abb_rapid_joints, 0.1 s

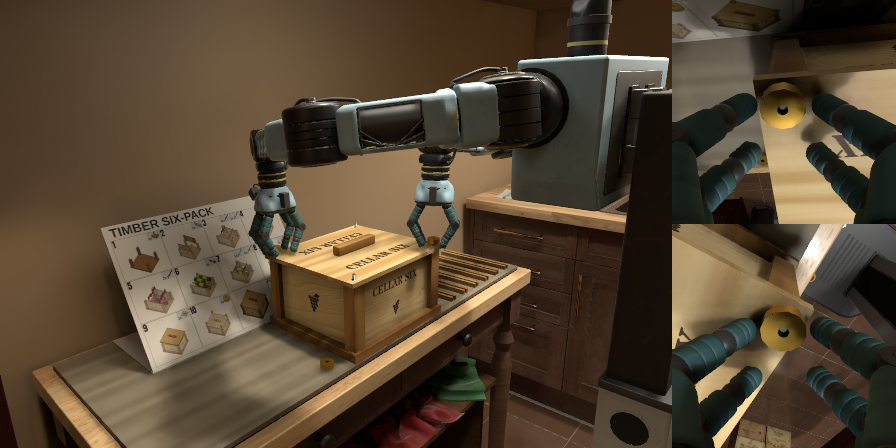R joints 68 15 -84 111 -109 93 64, 323 43 199, -4 7 -100, -86 -50 -1, 33, tips 18 -25 131, 19 24 131, -19 23 131, -19 -23 131. L joints 83 46 -92 74 -91 86 -66, 543 299 199, -8 1 -100, -7 -100 0, 33, tips 19 25 131, 19 -24 131, -19 -24 131, -19 24 131. Torso joints 860. Base. Camera -273 914 533, 69 -67 -27, -70 -71 -3
T_ROB_R: MoveAbsJ [67.8,14.6,-84.1,111.3,-108.5,93.2,64.0], vmax, fine, tool0;
T_ROB_R: g_MoveTo 32.7;
T_ROB_R: Set_thumb [18.3,-24.8,131.1];
T_ROB_R: Set_index [18.6,24.1,131.4];
T_ROB_R: Set_middle [-18.6,23.5,130.7];
T_ROB_R: Set_ring [-18.6,-23.3,130.7];
T_ROB_L: MoveAbsJ [83.2,46.3,-91.8,74.5,-91.1,86.1,-65.9], vmax, fine, tool0;
T_ROB_L: g_MoveTo 32.9;
T_ROB_L: Set_thumb [18.9,24.7,131.1];
T_ROB_L: Set_index [18.6,-24.4,130.7];
T_ROB_L: Set_middle [-18.6,-23.6,130.9];
T_ROB_L: Set_ring [-18.6,23.6,130.8];
Set_torso [860.5];
Set_base [0.0,0.0,0.0];

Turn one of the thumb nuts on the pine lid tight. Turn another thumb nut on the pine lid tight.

T_ROB_R: MoveAbsJ [71.1,14.9,-86.6,111.3,-103.8,92.5,28.1], vmax, fine, tool0;
T_ROB_R: g_MoveTo 32.3;
T_ROB_R: Set_thumb [18.3,-24.5,131.1];
T_ROB_R: Set_index [18.6,23.8,131.4];
T_ROB_R: Set_middle [-18.6,23.4,130.7];
T_ROB_R: Set_ring [-18.6,-23.5,130.8];
T_ROB_L: MoveAbsJ [82.4,46.3,-90.6,74.2,-89.1,84.6,-28.1], vmax, fine, tool0;
T_ROB_L: g_MoveTo 32.7;
T_ROB_L: Set_thumb [18.9,24.5,131.0];
T_ROB_L: Set_index [18.6,-25.0,130.7];
T_ROB_L: Set_middle [-18.6,-23.3,130.9];
T_ROB_L: Set_ring [-18.6,23.6,130.9];
